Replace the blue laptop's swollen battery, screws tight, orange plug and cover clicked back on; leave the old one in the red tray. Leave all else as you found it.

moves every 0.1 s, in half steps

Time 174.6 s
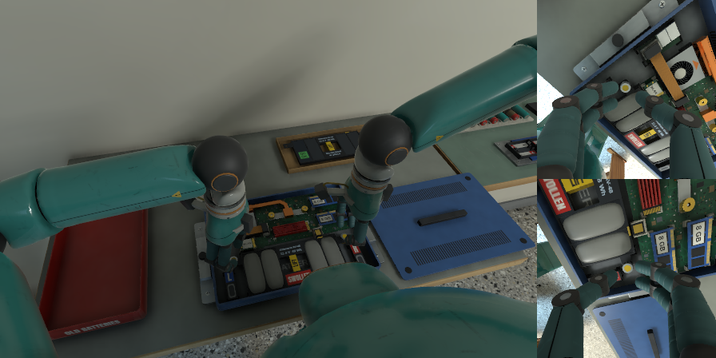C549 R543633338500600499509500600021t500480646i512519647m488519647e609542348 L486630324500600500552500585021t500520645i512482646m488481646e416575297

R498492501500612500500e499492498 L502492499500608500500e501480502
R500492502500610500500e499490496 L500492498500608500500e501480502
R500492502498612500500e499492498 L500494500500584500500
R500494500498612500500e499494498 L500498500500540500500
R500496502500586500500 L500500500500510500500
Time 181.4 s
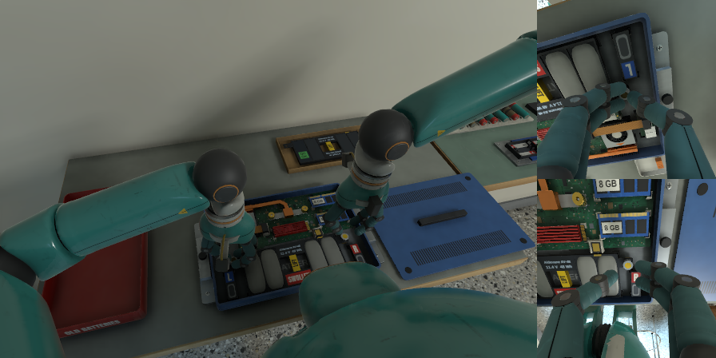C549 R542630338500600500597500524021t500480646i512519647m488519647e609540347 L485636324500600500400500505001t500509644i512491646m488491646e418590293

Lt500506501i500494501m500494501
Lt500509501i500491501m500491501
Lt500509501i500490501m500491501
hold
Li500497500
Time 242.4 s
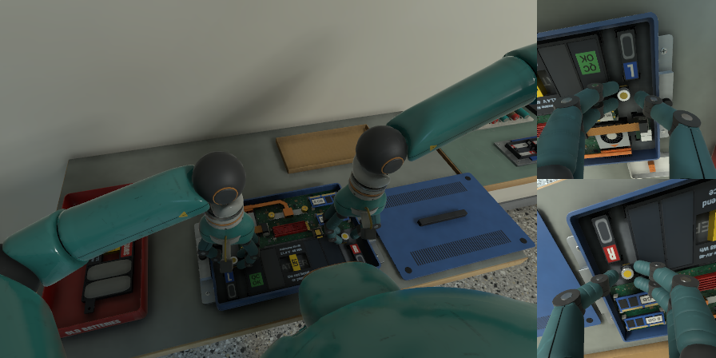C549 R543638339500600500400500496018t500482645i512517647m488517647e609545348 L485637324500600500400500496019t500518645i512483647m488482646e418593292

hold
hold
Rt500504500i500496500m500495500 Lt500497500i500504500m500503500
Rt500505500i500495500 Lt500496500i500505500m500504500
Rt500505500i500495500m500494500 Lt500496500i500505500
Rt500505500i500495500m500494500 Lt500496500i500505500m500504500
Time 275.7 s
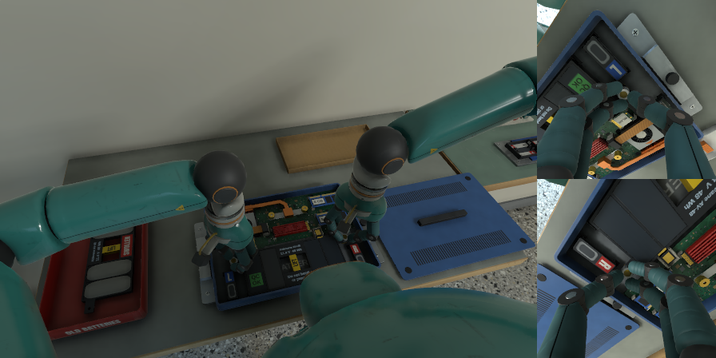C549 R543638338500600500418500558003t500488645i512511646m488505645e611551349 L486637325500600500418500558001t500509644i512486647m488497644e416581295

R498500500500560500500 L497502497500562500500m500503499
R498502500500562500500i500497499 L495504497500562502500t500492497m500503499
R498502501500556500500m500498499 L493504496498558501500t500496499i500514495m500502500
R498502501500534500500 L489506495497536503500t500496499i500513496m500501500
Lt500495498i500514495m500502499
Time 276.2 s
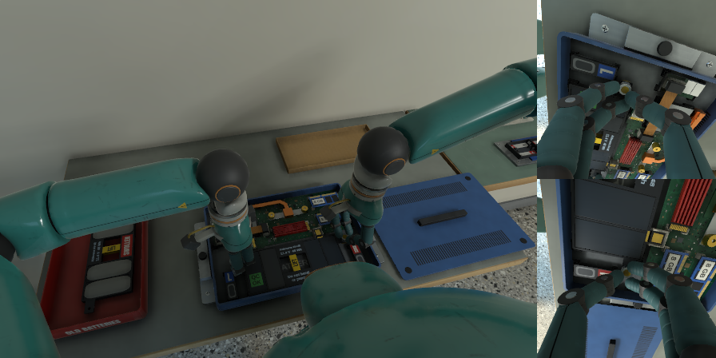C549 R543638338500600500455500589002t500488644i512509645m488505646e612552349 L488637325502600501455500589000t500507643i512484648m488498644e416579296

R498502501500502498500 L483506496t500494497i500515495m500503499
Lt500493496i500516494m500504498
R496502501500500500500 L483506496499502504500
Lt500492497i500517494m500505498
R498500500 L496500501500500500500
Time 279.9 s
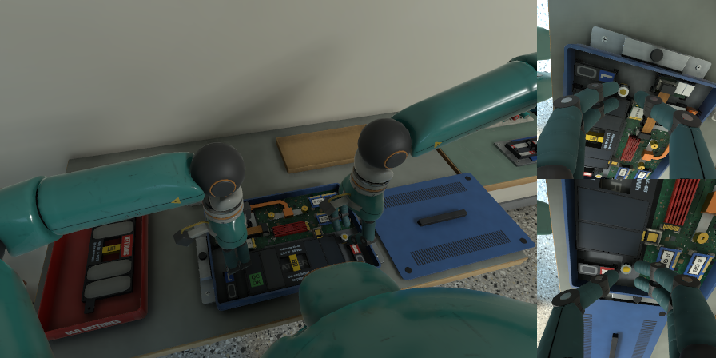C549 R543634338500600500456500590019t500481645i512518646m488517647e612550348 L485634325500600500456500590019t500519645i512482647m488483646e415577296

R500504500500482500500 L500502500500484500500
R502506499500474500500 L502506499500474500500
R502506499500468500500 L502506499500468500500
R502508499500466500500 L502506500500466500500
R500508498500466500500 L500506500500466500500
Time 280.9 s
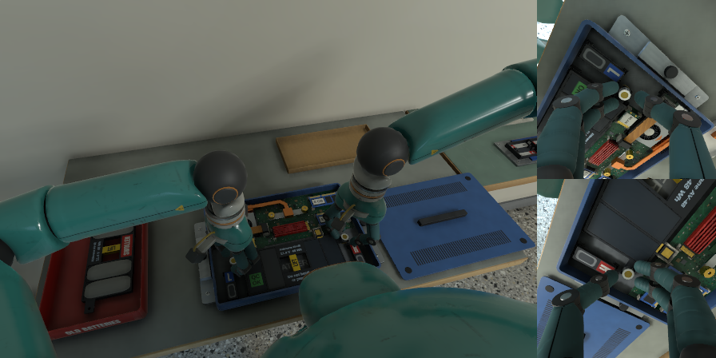C549 R543638338500600500424500565019t500481645i512518646m488517647e612552349 L486637324500600500425500566019t500519645i512483646m488483646e416580295

R500510500 L500510500
R500500500 L500498500
hold
Rt500499501
hold
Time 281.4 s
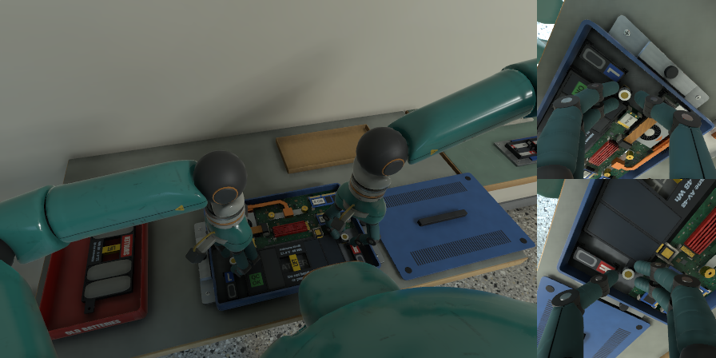C549 R543638338500600500424500565019t500481645i512518646m488517647e612552349 L486637324500600500425500566019t500519645i512483647m488483646e416581296

hold
hold
L500502502
L500506502
L500508500
R500500500 L500500500
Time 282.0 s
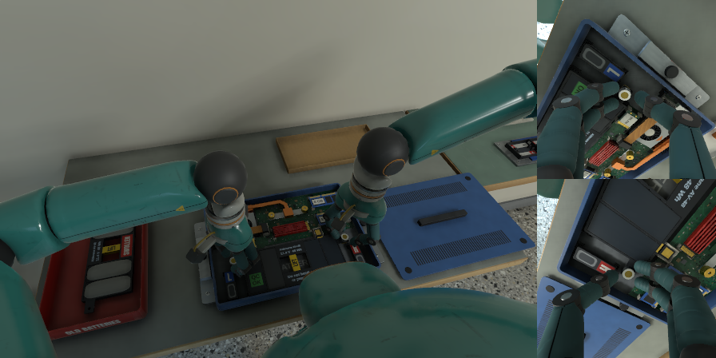C549 R543638338500600500424500565019t500481645i512518646m488517647e612552348 L486637324500600500425500566018t500519645i512483646m488483646e416581295

hold
hold
hold
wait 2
Rt500505500i500496500m500495500 Lt500496500i500504500m500504500
R500502500 L500502500
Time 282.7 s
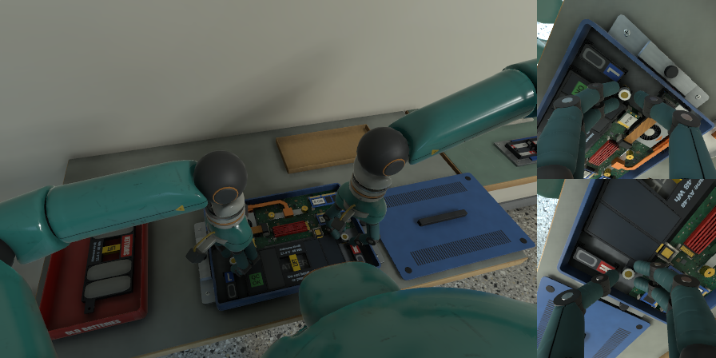C549 R543638338500600500424500565015t500483646i512516646m488515647e612552348 L486637324500600500425500566015t500517645i512484646m488484646e416581295

Rt500506500i500496500m500495500 Lt500496500i500505500
Rt500505500i500496500m500495500 Lt500496500i500505500m500504500
Rt500505500i500496500m500495500 Lt500496500m500504500
Rt500505500i500496501m500499500 Lt500496500i500505500m500504500
Rt500500499i500495500 Lt500501500i500501500m500504500
Rt500504498i500498499m500496498 Lm500504500
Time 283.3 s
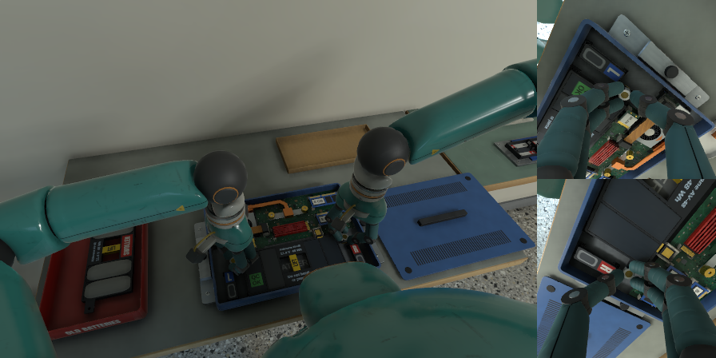C549 R543638338500600500424500565006t500488646i512511647m488512647e612552348 L486637324500600500425500566007t500513646i512489647m488490647e416581295

Rt500507497i500497498m500493498 Lt500495498i500504499m500502499
R500502500500504500500 L500502502500504500500t500488495i500507497m500505497
R500502500500524500500 L500502502500524500500t500484494i500511496m500509496
R498502500500546500500 L500502502500544500500t500487494m500509496
R498502500500556500500i500497499 L502502500500556500500t500490496i500509496m500507497
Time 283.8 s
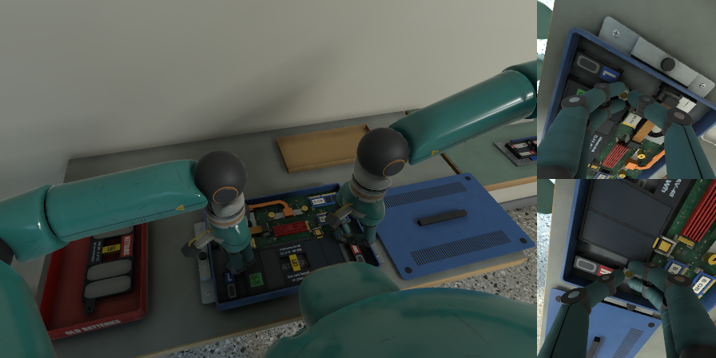C549 R543638338500600500441500581004t500489645i512510646m488509647e612553349 L486637324500600500441500581001t500510644i512490646m488492646e416580296

R498502501500558500500 L502502500500558500500t500495498i500505498m500503499
R498502501498558500500 L500502500498558500500t500497499i500503499m500501500
R498502501498558500500 L500502500498558500500
R498502501500558500500e498500500 L500502500500558500500
R500502502500560500500 L500502498500560500500
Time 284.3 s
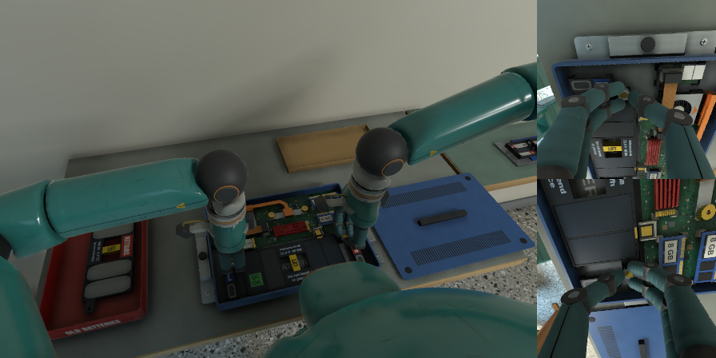C549 R543638338500600500491500600003t500489645i512509646m488509647e612554349 L486637325500600500491500600002t500510645i512489647m488492646e416578296

R500502502500558500500 L500502498500560500500
R500502502500554500500 L500504500500554500500i500505498
R500502502500536500500 L498504500500534500500
hold
Li500504499
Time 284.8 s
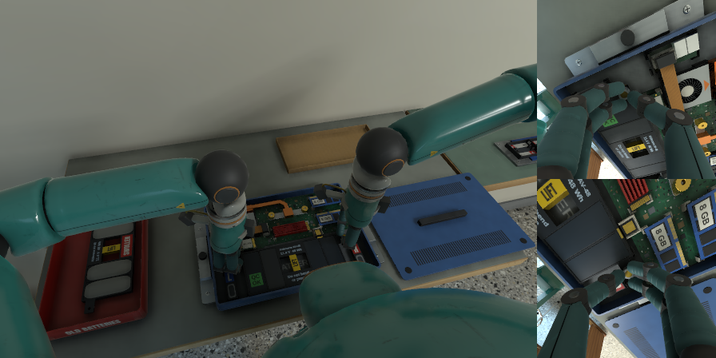C549 R543638337500600500522500598003t500490645i512509646m488509647e613555348 L486637324501600500522499597001t500510644i512490646m488494645e416577296

hold
L500500500
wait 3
L500500500
hold
hold
Lt500497499m500501500
Rm500496498 Li500504499
Rt500503499i500499500m500498499 Lt500498499i500503499m500499500
Rt500499500i500501500m500501500 Lt500503500i500498499m500495500
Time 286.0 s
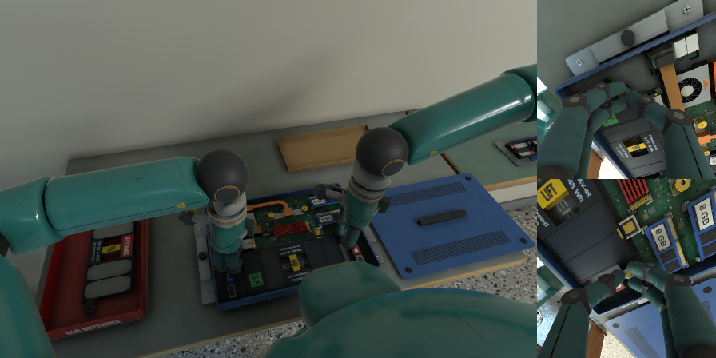C549 R543638337500600500522500597003t500489645i512509646m488509647e613555348 L486636324500600500522500597000t500509644i512490647m488493645e416576297

Rt500498500i500502500m500502500 Lt500508501i500494500m500490501
Rt500497500i500503500m500503500 Lt500509501i500493500m500490501
Rt500496500i500505500m500504500 Lt500508501i500492501m500493501
Rt500494500i500508501m500508500 Lt500504501i500496501
Rt500494500i500507501m500506500 Li500499500
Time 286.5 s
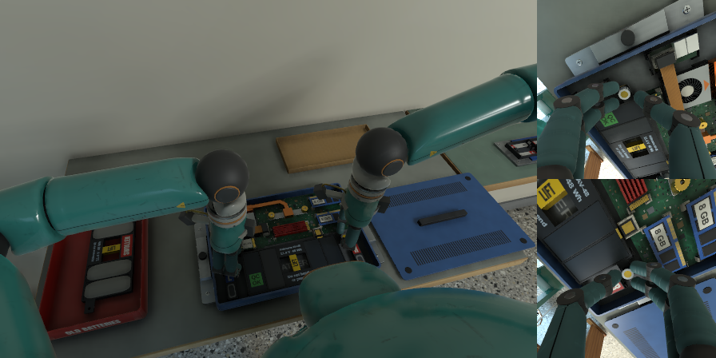C549 R543638338500600500522500597013t500484646i512514646m488514647e613555348 L486637324500600500522500597019t500519645i512482647m488483646e416576297

Rt500497500i500503501
Rm500501500
hold
R500496500 L500498500
R500488500 L498492500
R500488500 L498490501
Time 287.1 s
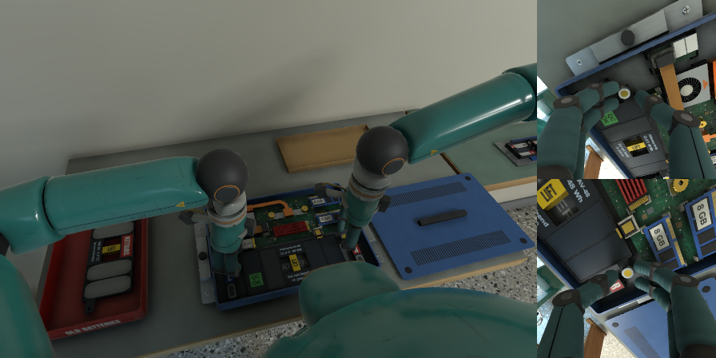C549 R543637338500600500522500597019t500481646i512517647m488518647e613554348 L486636324500600500522500597019t500519646i512483646m488483646e416576297

hold
hold
R500500500500498500500
R500500500500492500500 L500502498500492500500
R500502500500482500500 L500502498500482500500
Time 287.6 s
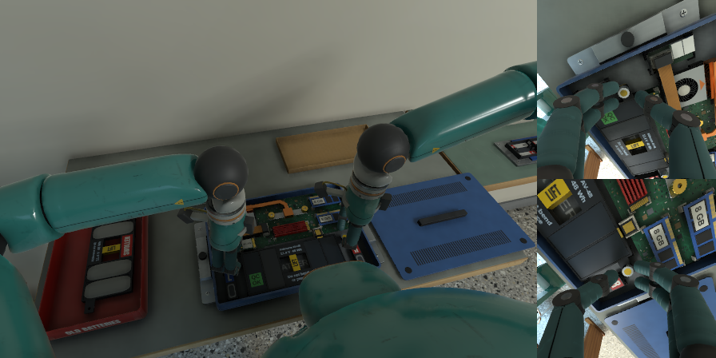C549 R543636338500600500520500598019t500481646i512517647m488518647e613554348 L486635325500600500520500598019t500519646i512483646m488483646e416576297

R500502500500474500500 L498502500500474500500
R500502500500468500500 L498502500500468500500
R500502500500470500500 L500502500500470500500
R500504500500476500500 L500504500500476500500
R500510500500484500500 L500508502500484500500
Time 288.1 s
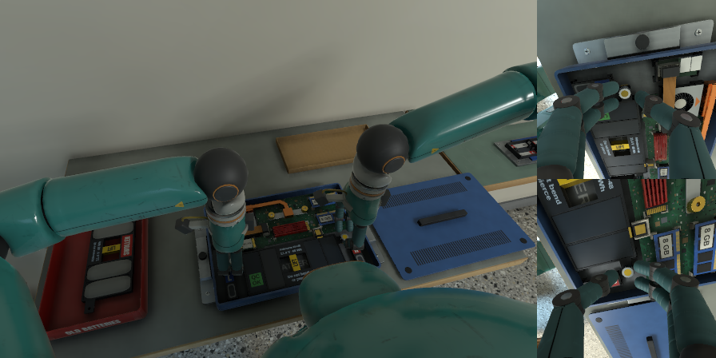C549 R543637338500600500494500600019t500481646i512517647m488518647e613554348 L486636324500600500495500600019t500519646i512483646m488483646e416577296

R500514500 L500514500
R500510500
L500504500
hold
hold
Rt500505500i500495500m500496500 Lt500495499i500503500m500504500
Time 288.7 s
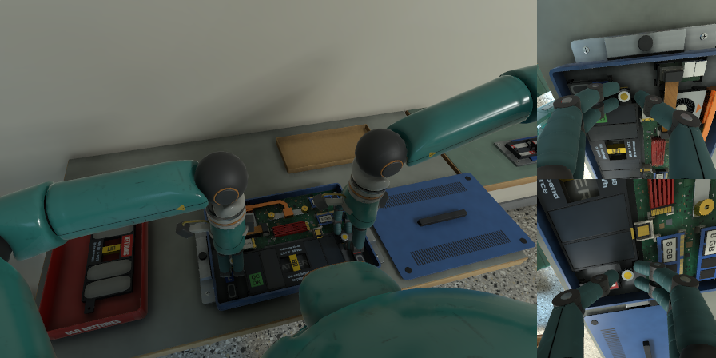C549 R543639338500600500491500600019t500481646i512517647m488518647e613555349 L486638324500600500492500600019t500519646i512483646m488483646e416578296

Rm500495500 Lt500494499i500504500m500505500
Rt500505500i500494500m500495500 Lt500494500
Rt500505500i500494500m500495500 Lt500495500i500504500m500505500
Rt500501500i500494500m500495500 Lt500496500i500504500m500505500
Ri500494500m500499500 Lt500501500i500504500m500501500
Rt500507497i500495498m500496498 L500500500t500497499i500501500m500502499
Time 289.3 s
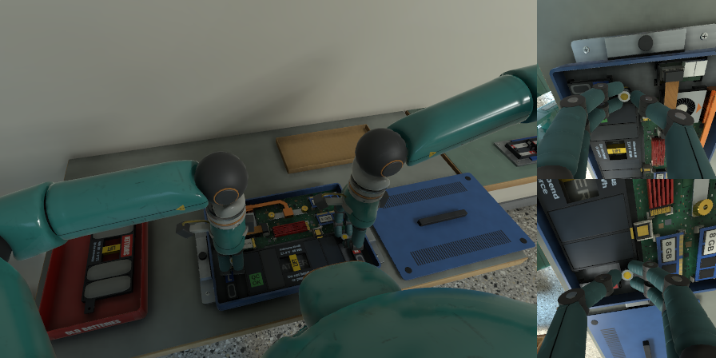C549 R543639338500600500491500600008t500486646i512510648m488512647e613555348 L486638324500600500492500600008t500513646i512488647m488488647e416578296

Rt500513495i500492496m500493497 Lt500491496i500504498m500506497
Rt500517492i500489494m500489495 Lt500486494i500508496m500510496
Rt500515493 Lt500485493i500509495m500511495
Rt500515493m500488495
Ri500488495 Li500508497
Lm500511496
hold
R502502499500502500500 L500500500500502500500
R500502500500516500500 L500500500500514500500
R500500500498530500500 L500500500500530500500
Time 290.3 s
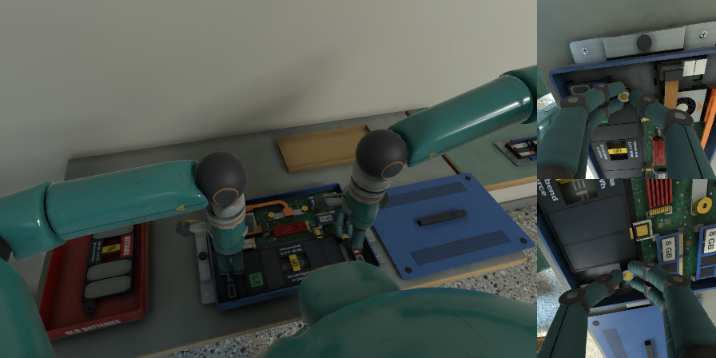C549 R543639338500600501496499600006t500487645i512510647m488512647e612555349 L486638325501600500496500600005t500511645i512490646m488489646e416578296

R500500500498536500500 L500500500500538500500
R500500500498538500500 L500500498500538500500
R500500500500538500500e498496500 L500500498500538500500
R500500500500538500500 L500500498500538500500t500488495i500507497m500509497
R500500500500538500500 L500498498500538502500t500487494i500508496m500509496
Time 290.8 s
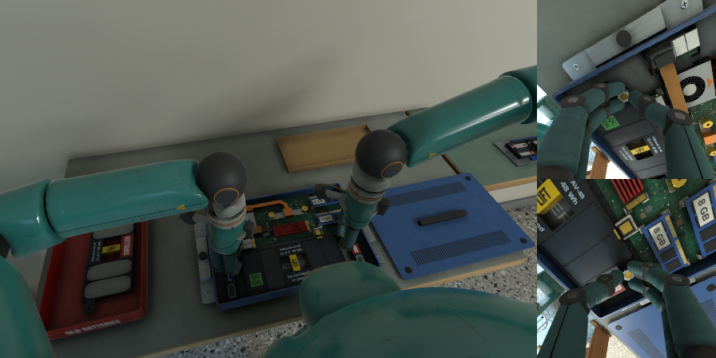C549 R543639338500600500531500595004t500488645i512509647m488509646e612555349 L486638325501600500531500595004t500511645i512490646m488491646e416577296

R500500502498536500500 L500498500500536502500
R502500500498524500500 L500500500500522500500
R502500500
hold
hold
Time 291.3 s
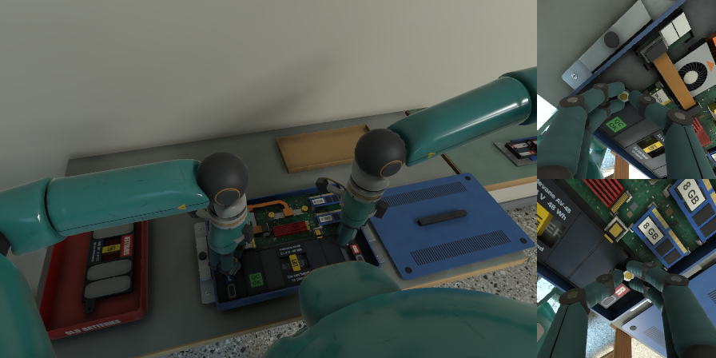C549 R542639338500600500547500588004t500488645i512508647m488510646e613556348 L487638325500600500546500589004t500511645i512489646m488491646e417576297

Rt500507497i500495498m500495498 Lt500493497i500505498m500504498
Rt500501500i500501500m500499500 Lt500501500i500501500m500501500
Rt500498500i500502500m500501500 Lt500502500i500499500m500498500
Rt500497500i500503500m500502500 Lt500503500i500497500m500497500
Rt500496500i500504500m500504500 Lt500504500i500496500m500495500
Rt500494500i500508500m500506500 Lt500506500i500494500m500493500
Rt500493500i500508499m500504500 Lt500507501m500493501
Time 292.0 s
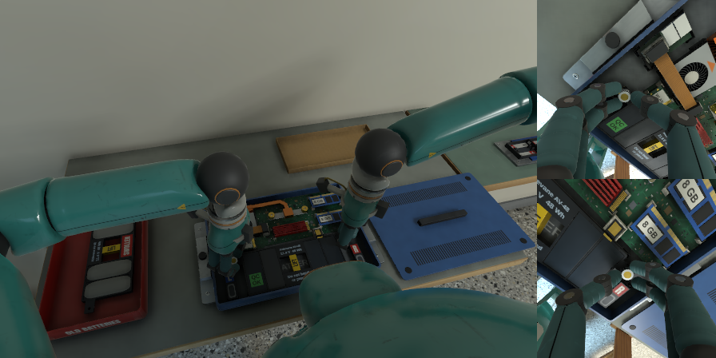C549 R543639338500600500547500588012t500485645i512514647m488515647e613556348 L486638324500600500547500588011t500514644i512485646m488486646e416576297

Rt500493501i500505500m500503500 L500500500t500507501i500498500m500494500
Rt500493501i500501500 Lt500507502i500499501m500494501
Rt500493502 Lt500507502m500494501
R496496499t500493502 L502496500t500507502
R496488499t500493502 L502488500m500494502
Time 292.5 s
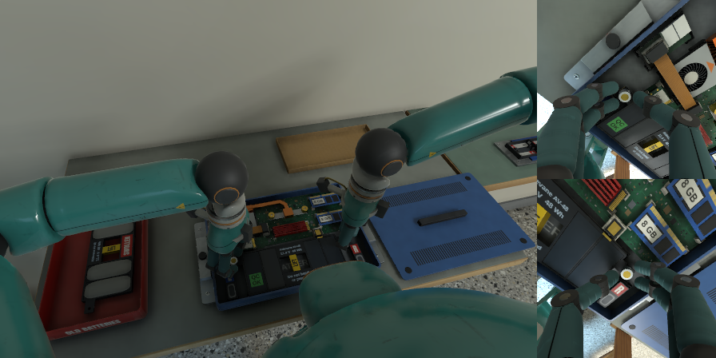C549 R543638338500600500547500588021t500479645i512518647m488517647e613556348 L486637324500600500547500588020t500519645i512482647m488482646e416576297

R500486500t500498501 L500488500t500503501
Rt500503500 L500492500t500498500m500501500
Rt500505500 Lt500496500m500504500
hold
hold
